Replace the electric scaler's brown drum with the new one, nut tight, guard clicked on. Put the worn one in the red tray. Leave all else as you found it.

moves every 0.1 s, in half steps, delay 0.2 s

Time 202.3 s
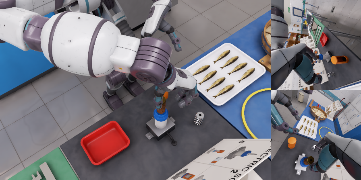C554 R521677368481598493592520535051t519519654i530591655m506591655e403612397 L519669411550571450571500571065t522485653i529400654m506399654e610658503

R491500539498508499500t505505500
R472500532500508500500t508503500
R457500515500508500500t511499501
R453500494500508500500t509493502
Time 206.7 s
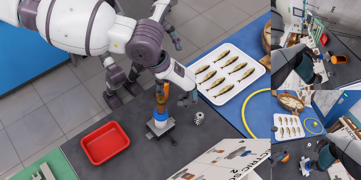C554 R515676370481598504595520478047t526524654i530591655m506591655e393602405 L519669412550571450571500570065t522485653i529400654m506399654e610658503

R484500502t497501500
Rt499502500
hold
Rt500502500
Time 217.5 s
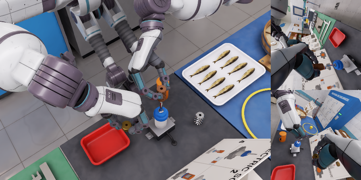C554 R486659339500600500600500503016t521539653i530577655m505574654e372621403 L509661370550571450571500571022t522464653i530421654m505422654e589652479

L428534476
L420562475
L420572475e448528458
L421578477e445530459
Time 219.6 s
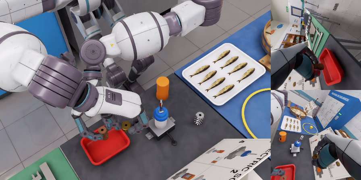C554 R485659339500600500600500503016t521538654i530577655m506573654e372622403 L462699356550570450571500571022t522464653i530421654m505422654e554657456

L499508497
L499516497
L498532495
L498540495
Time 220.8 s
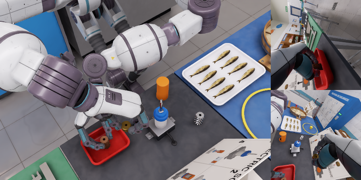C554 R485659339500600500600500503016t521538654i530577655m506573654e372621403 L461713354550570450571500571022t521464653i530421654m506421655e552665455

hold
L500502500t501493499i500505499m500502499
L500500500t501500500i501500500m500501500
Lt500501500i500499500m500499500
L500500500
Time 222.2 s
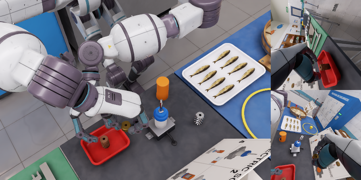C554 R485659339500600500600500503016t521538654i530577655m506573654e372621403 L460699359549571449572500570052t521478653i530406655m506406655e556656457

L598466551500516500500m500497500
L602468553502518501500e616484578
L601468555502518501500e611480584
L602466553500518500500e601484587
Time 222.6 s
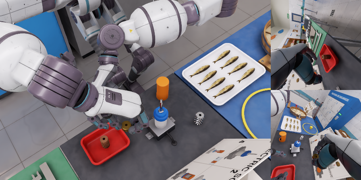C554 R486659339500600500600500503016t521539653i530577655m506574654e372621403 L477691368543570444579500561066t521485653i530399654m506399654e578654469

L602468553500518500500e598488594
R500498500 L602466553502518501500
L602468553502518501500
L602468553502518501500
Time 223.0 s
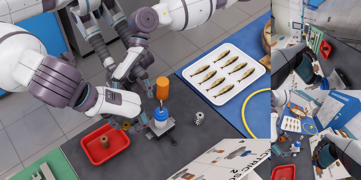C554 R485659339500600500600500503016t521539653i530577655m506574654e372622403 L497684379536570438587500550066t521486653i530399654m506399654e598651488

L603470549502518501500e570492607
L600482535502518501500e558496598
L597502517500516500500
L592532491500516500500
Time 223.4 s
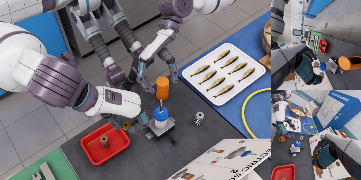C554 R485659339500600500600500503016t521539653i530577655m506574654e372622403 L517678390527570434593500538066t521486653i530399654m506399654e613650510

L588554468502518501500
L584568456502518501500
L578564455500516500500e504554506
L561550466500512500500e500540500
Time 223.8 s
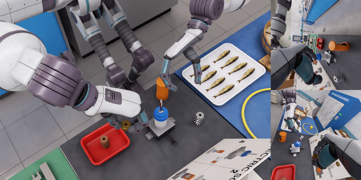C554 R485659339500600500600500503016t521539653i530577655m506574654e372622403 L537687386517571431597500524066t521486653i530399654m506399654e618660518

L538530479
L517516489498502499500
L506506496
hold
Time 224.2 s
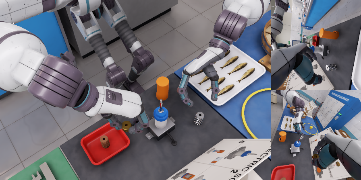C554 R485659339500600500600500503016t521539653i530577655m506574654e372621403 L545694381512571431598500518066t521486653i530399654m506399654e618666518

hold
L500506500t500497500i500502500m500501500
L499514497t500494500i500505500m500505500
L500528496
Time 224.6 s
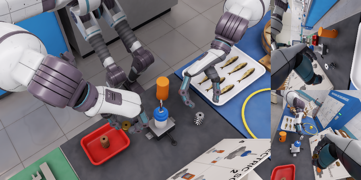C554 R485659339500600500600500503016t521539653i530577655m506574654e372621403 L546695381512570430598500518066t521485653i530399654m506399654e618667518

L498540493t500495500i500505500m500505500
L499550491t500496500i500505500m500504500
L499552491i500505500m500504500e496522494
L499550491t500497500i500505500m500504500e498514495
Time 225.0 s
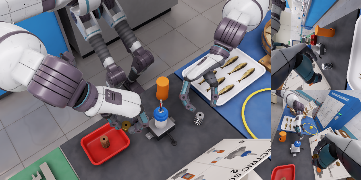C554 R485659339500600500600500503016t521539653i530577655m506574654e372621403 L546704379512571430598500518052t521478653i530406655m506405654e617671517

L498546495t500497500i500505500m500504500e496520494
L500534496t500496500i500505500m500504500e497518497
L499520497t500496500i500505500m500504500e497510497
L501510498t500496500i500505500m500504500
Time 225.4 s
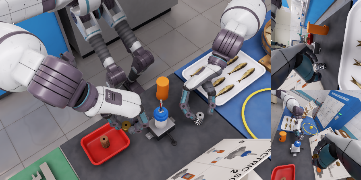C554 R485659339500600500600500503016t521539653i530577655m506574654e372622403 L545712378512571430598500518044t522475653i530412655m506410654e617675517

Lt500496500i500505500m500504500
L500500500t500496500i500505500m500504500
Lt500496500i500505500m500504500
Lt500496500i500505500m500504500
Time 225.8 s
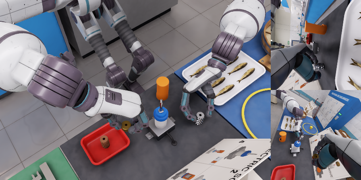C554 R485659339500600500600500503016t521539653i530577655m506574654e372622403 L545713377512570430598500518034t522471653i530418655m506414654e617675516

Lt500496500i500505500m500504500
Lt500496500i500505500m500504500
Lt499500500i500501500m500504500
Lm500504501
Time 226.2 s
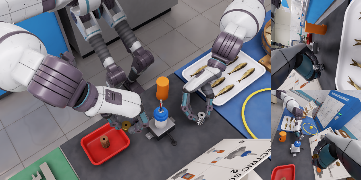C554 R485659339500600500600500503016t521539653i530577655m506574654e372622403 L545713377512570430598500518026t522467653i530422655m506419654e617675516

Lm500504500
L500494500m500501500
L500484500t500493499i500505499m500501499
L498468499t501487498i500508498m500502499
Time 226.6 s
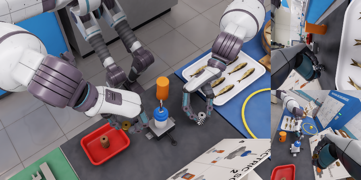C554 R485659339500600500600500503016t521539653i530577655m506574654e372622403 L545712377512570430598500518025t521468653i530423655m506423655e617675516

L494454500t501484496i500510497m500504498
L486434499502496501500
L476420495503492499500t501492498i500505499m500504499e493442480
L466410493503488499500e489428474
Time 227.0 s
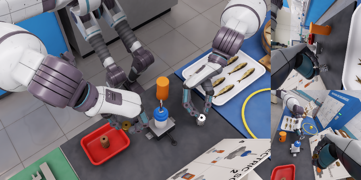C554 R485659339500600500600500503016t521539653i530577655m506574654e372622403 L544701377513571431598500520003t522453650i530433652m506426653e616671515

L460404493502486501500t499510504i500493503m500498502e488426476
L457402494502486501500t499508503i500496502m500500501e484428474
L460400493502488501500t499503503i500500502m500502502e481432473
L472430495500492500500t500496500m500504500e484450481
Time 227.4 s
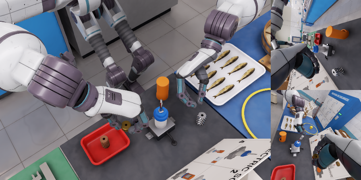C554 R485659339500600500600500503016t521539653i530577655m506574654e372622403 L536682376520572433596500529011t522459653i530429654m506427654e614656510

Lt500495500i500505500m500505500
Lt500494500i500505500m500505500
Lm500505500
Lt500496500m500504500
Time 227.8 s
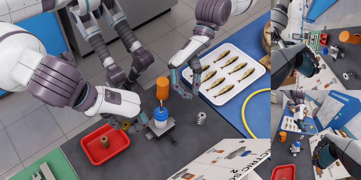C554 R485659339500600500600500503016t521539653i530577655m506574654e372622403 L534676376522572434595500531001t522454653i530434655m506432654e612650507

Lt500498499i500502499m500501499
L500502500t500497499i500503499
L507510503t500507500i500492500m500490501
L517524507500502500500t500523501i500478502m500477502
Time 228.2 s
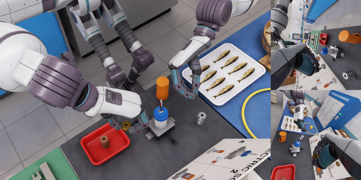C554 R485659339500600500600500503016t521539653i530577655m506574654e372622403 L534676375522572434595500531000t522451653i530435655m506435654e612650508

L531542510498504499500t500532500i500467500m500473500
L540558514498506499500t500527499i500475499
L545566516498506499500t500515499i500483498m500484499e523544539
L543562517500506500500t500506500m500490500e517538533
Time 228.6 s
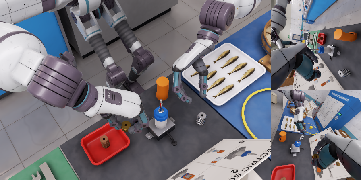C554 R485659339500600500600500503016t521539653i530577655m506574654e372622403 L539684377521571433596500529051t522479654i530407655m506409654e615656512

L532546512500504500500e513530527
Rt502512496m500496498 L520528508e507520516
L507514503e502508505
L502504501500500500500e500502500
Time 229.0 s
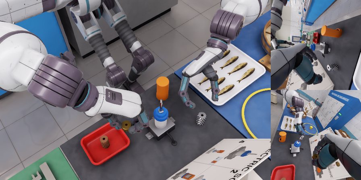C554 R485659339500600500600500503016t522539653i530577655m506574654e372621403 L546694380518571432597500526066t521485654i530399654m506399654e618663517

Le500500500
hold
hold
hold
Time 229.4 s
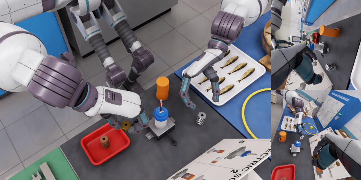C554 R485659339500600500600500503016t522539653i530577655m506573654e372621403 L546694380518571432597500526066t521485654i530399654m506399654e618663518

hold
L501506498t500495500i500502500m500502500
L501516496t500492500i500505500m500505500
L501530496
L502542494t500495500i500505500m500505500
L503550493t500496500i500505500m500505500e499522497
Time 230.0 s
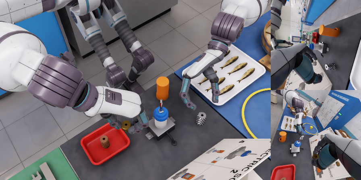C554 R485659339500600500600500503016t522539653i530577655m506573654e372621403 L546697379518571432597500526056t522479654i530403654m506403654e618665517

Rt500512497 L503552493i500505500m500505500e499522497
L502550494t500496500i500505500m500505500e499520497
L500546494t500496500i500505500m500505500
L502536494t500496500i500505500m500505500
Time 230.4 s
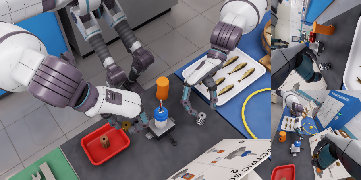C554 R485659339500600500600500503016t522539653i530577655m506573654e372622403 L547706378518571432597500526047t522476654i530408654m506408654e617670517

L501524496t500495500i500505500m500505500
Lt500495500i500505500m500505500
Lt500495499i500505500m500505500
Lt499495499i500505500m500505500
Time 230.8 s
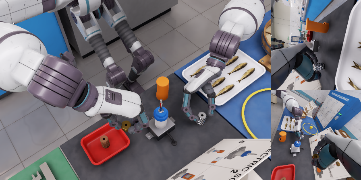C554 R485659339500600500600500503016t522539653i530577655m506573654e372622403 L547713377518571432597500526036t522471654i530414654m506414654e617673517

Lt499495500i500505500m500505500
Li500505500m500505500
Lt500501500i500505500m500505500
Lt501498499i500502499m500500499
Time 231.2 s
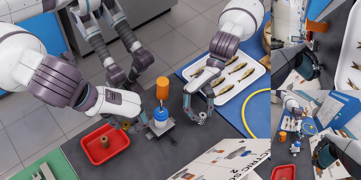C554 R485659339500600500600500503016t522539653i530577655m506573654e372622403 L547713377518571432597500526025t521465653i530420655m506420655e617673517

L500502500t501491498i500504499m500501499
Lt502485496i500506497m500502498
Li500506498
Lt501487497i500508498m500505499
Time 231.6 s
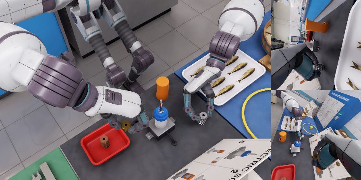C554 R485659339500600500600500503016t522539653i530577655m506573654e372622403 L547713377518571432597500526023t521464653i530422654m506421654e617673517

Lm500506498
hold
L500494500
L500486500
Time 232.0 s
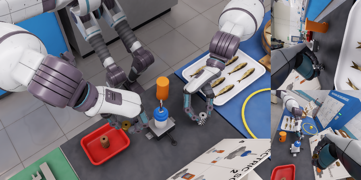C554 R485659339500600500600500503016t522539653i530577655m506573654e372622403 L547713377518571432597500526021t522463653i530423654m506421654e617673517

L498472499
Rt499512497m500497499 L496458499
L488440497500498500500e498464493
L477426498500494500500e493452484
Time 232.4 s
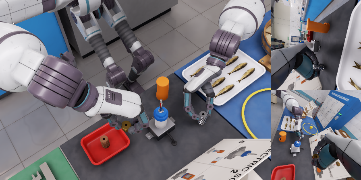C554 R485659339500600500600500503016t522539653i530577655m506573654e372622403 L547709377518571432597500526020t522463653i530423654m506421654e617671516

L465412495500490500500e488442476
L459402495500488500500e485438473
L455398493500488500500e483436472
L454396492499488502500e481432473
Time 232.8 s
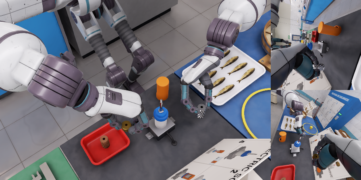C554 R485659339500600500600500503016t521539653i530577655m506574654e372621403 L542693376522571433595500531020t522463653i530423654m506421654e615660512

L455396493499488502500e474428468
L453398494500488500500
L445416491500488500500
L432438488500488500500
